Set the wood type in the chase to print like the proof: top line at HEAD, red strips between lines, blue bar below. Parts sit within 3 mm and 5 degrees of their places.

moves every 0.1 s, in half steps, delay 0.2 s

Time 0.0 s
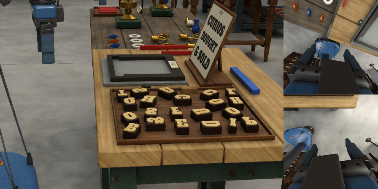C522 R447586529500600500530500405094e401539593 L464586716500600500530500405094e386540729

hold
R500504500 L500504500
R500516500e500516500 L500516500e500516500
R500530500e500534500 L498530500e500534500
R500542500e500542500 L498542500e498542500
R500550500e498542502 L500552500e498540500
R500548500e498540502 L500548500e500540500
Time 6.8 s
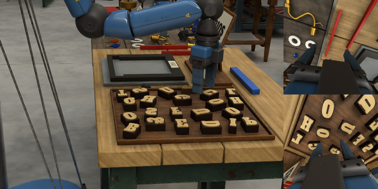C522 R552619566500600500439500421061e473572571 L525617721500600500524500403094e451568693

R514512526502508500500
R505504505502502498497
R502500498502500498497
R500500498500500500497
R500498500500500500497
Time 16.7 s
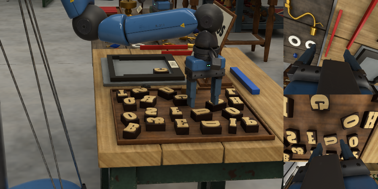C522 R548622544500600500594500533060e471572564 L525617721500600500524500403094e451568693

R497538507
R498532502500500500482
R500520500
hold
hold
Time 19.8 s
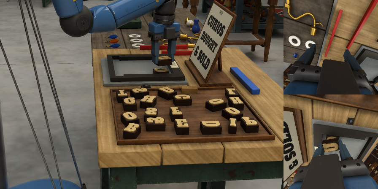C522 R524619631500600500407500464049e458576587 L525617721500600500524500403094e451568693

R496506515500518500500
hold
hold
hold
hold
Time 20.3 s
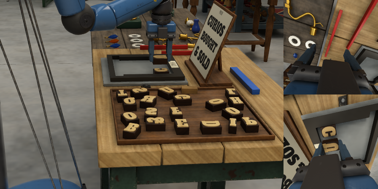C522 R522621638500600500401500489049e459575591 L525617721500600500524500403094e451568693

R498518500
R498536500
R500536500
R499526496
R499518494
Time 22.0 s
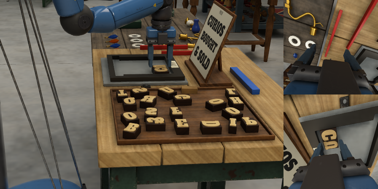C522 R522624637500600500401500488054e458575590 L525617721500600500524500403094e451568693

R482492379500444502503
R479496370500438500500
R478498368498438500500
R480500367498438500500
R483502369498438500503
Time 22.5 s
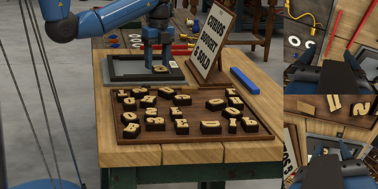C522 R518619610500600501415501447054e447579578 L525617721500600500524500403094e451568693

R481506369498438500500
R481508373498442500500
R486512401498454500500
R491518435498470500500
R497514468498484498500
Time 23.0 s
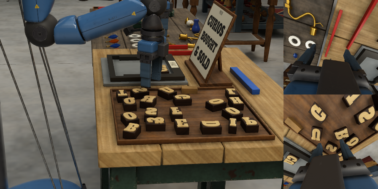C522 R513619574500600501459501409059e436580573 L525617721500600500524500403094e451568693

R499506492
R500502500498500500500
hold
hold
hold
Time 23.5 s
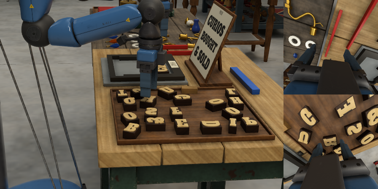C522 R512622565500600500472500404059e434580573 L525617721500600500524500403094e451568693

R498516502
R497532505
R497538505
R498534502500500500483
R500520500
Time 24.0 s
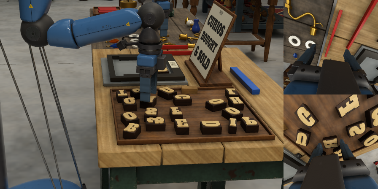C522 R512627566500600500472500404059e433580573 L525617721500600500524500403094e451568693

hold
R500500500
hold
hold
hold
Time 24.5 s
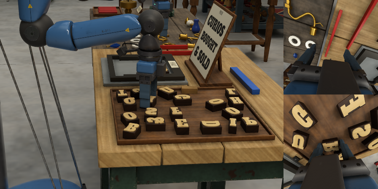C522 R512631566500600500472500404058e433580573 L525617721500600500524500403094e451568693

hold
hold
R500470500
R501444504500502500490
R502446526500512500500
R505460556500522500500
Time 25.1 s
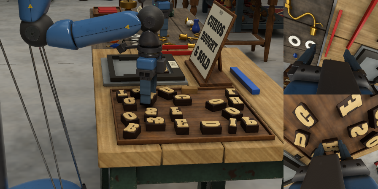C522 R512626566500600500472500404049e433580573 L525617721500600500524500403094e451568693

R510476587500536500500
R514490613502546500500
R516498625502550500500
R516500625502552502500
R514500625502552500500
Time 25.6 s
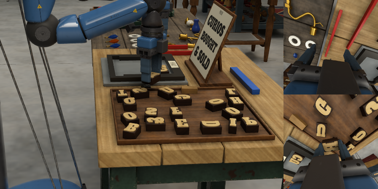C522 R514619588500600499444499417049e437580573 L525617721500600500524500403094e451568693

R514500625502552500500
R514500625502552500500
R516500625502552500500
R516502625502552500500
R516504621502550500500
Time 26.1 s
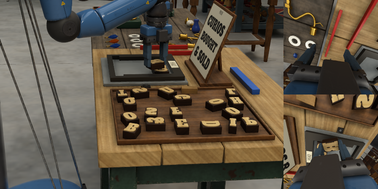C522 R518619622500600499411499454049e450578581 L525617721500600500524500403094e451568693

R511506593502538500500
R508508560502524500500
R505506528502512500500
R501502508
R500502500
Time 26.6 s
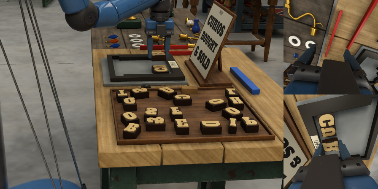C522 R521621647500600500401500488049e461573595 L525617721500600500524500403094e451568693

hold
hold
hold
R500518500
R498536500
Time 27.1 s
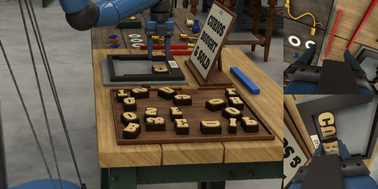C522 R521621648500600500401500488049e461573595 L525617721500600500524500403094e451568693

R498536498
R499526496
R501516494
R501510494500502500510
R501504496500502500505
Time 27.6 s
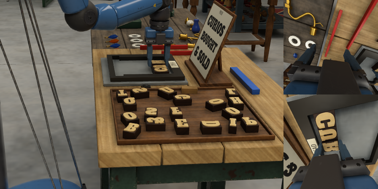C522 R521629647500600500401500488049e461573595 L525617721500600500524500403094e451568693

hold
hold
hold
hold
hold
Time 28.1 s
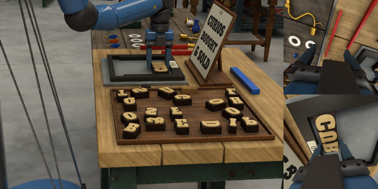C522 R521630646500600500401500489054e461574594 L525617721500600500524500403094e451568693

hold
R498472500
R501446496500498500500
R510452474500490500500
R520468446500484500500
R531482414500474500500
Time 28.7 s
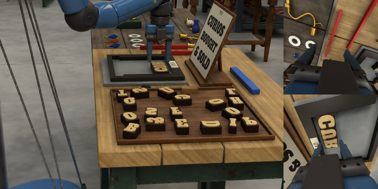C522 R522622645500600500401500487054e461573594 L525617721500600500524500403094e451568693

R538490388500466500500
R541498380500464500500
R543500379498464500503
R543500377498462500500
R543500379498462498500
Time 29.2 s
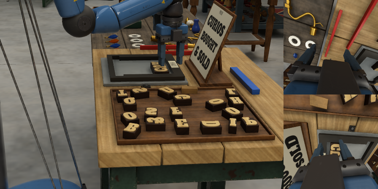C522 R532619618500600501408500460054e461575586 L525617721500600500524500403094e451568693

R543500379498462498500
R543500377498462500500
R543500377500464500500
R543500379500464500500
R545498379498462498500
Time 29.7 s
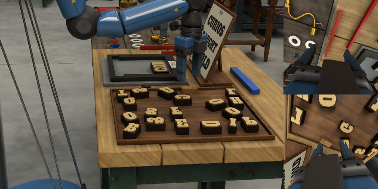C522 R544619584499600500429500430057e465575577 L525617721500600500524500403094e451568693

R545498379498462498500
R545500379498462500500
R545500379498462500503
R543502379500464498500
R542506384500466498500
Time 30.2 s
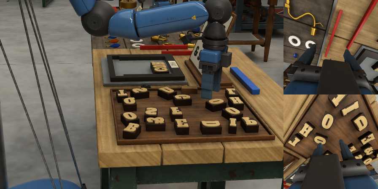C522 R556619551499600500459500409057e477570566 L525617721500600500524500403094e451568693

R532512410498472500500
R521514442498482500500
R512510474498490498500
R505504493
hold
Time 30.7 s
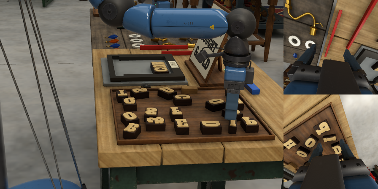C522 R565622527499600500483500402060e489560554 L525617721500600500524500403094e451568693

hold
hold
hold
R499518506
R500534510500502500500
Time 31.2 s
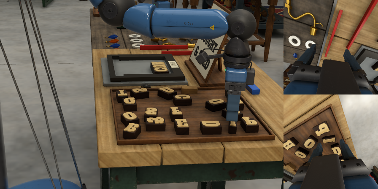C522 R565622526500600500484500401060e490559554 L525617721500600500524500403094e451568693

R499538508
R501532504500500500482
R500520500
R500506500
hold
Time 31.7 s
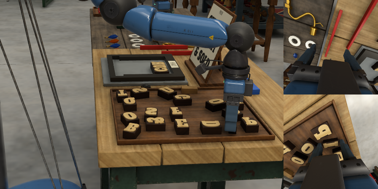C522 R565630528500600500483500401059e490559554 L525617721500600500524500403094e451568693

R498500500
hold
hold
R500500500500500500490
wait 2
R500472500
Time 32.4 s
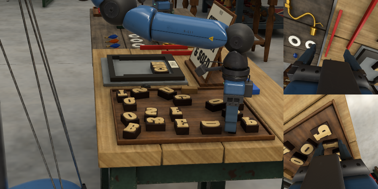C522 R565631528500600500483500401049e490559554 L525617721500600500524500403094e451568693

R497444505500502500500
R490444526500508500500
R482460552500514500500
R471478584500524500500
R463490607502530500500
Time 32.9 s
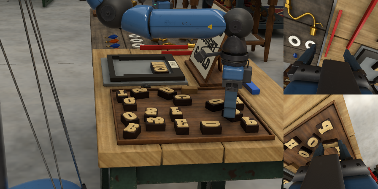C522 R563621532500600499479500402049e488561556 L525617721500600500524500403094e451568693

R460496616502532502500
R460500616500534502500
R460502616500534500500
R460500616502534500500
R460500618502534500500
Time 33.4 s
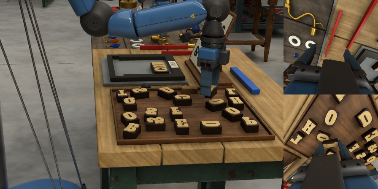C522 R553619562500600499451499413049e476570568 L525617721500600500524500403094e451568693

R460500616502532502500
R460500616502532502500
R460500618500534500500
R460502616500534500500
R460500616502534500500
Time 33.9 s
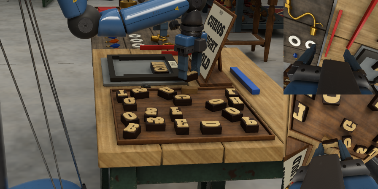C522 R542619594500600500426500433049e466575578 L525617721500600500524500403094e451568693

R460500616502534500500
R460500616502532500500
R460500618502532502500
R462500618502534502500
R462502618502534500500
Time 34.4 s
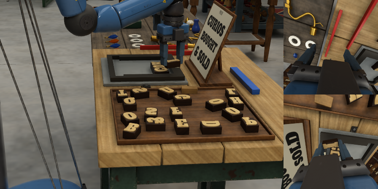C522 R530619626500600499409500460049e462575587 L525617721500600500524500403094e451568693

R463504611500532500500
R471506586500526500500
R481506556502516500500
R490506528502508500500
hold
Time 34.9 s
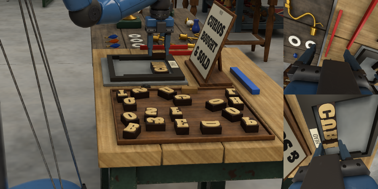C522 R521620654500600499401500487049e463571599 L525617721500600500524500403094e451568693

hold
hold
R500502500
hold
R500502500
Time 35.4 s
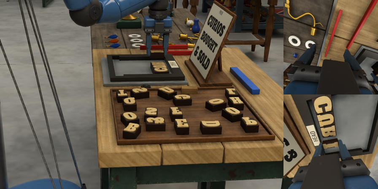C522 R520621656500600500401500489049e463571600 L525617721500600500524500403094e451568693

R500518500
R500534500
R500534498
R499526496
R501516494
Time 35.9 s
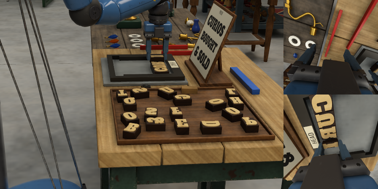C522 R520626656500600500401500489049e463571600 L525617721500600500524500403094e451568693

R501508492500500500510
R499504496500500500505
R499502496500500500500
hold
hold
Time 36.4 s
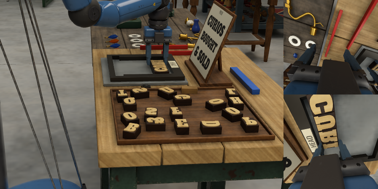C522 R520629655500600500401500489057e463571599 L525617721500600500524500403094e451568693

hold
hold
hold
R500472500
R501448496
R510452476500508500500
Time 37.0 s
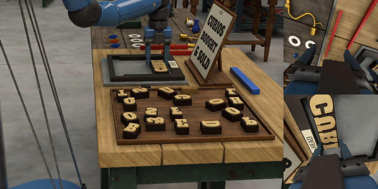C522 R520629655500600500401500489054e463572599 L525617721500600500524500403094e451568693

R521468452500516500500
R534482423500526500500
R544492400500532500500
R549496391500534500500
R549500389498536500503
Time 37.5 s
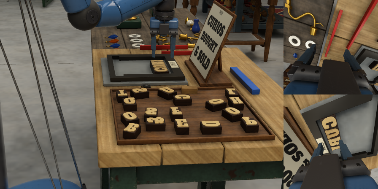C522 R526619642500600500400500504054e463573595 L525617721500600500524500403094e451568693

R549500391498536500500
R547500393500536500500
R547500393500536500500
R549500391498534500500
R549498391498534500500
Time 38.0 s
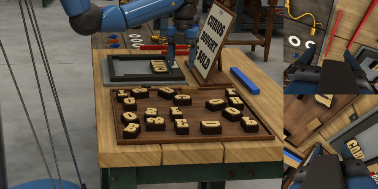C522 R540619611500600501407499538057e466574585 L525617721500600500524500403094e451568693

R549498391498536498500
R549500391498536498500
R549500391500536500500
R549498393500534500500
R549500393498534498503
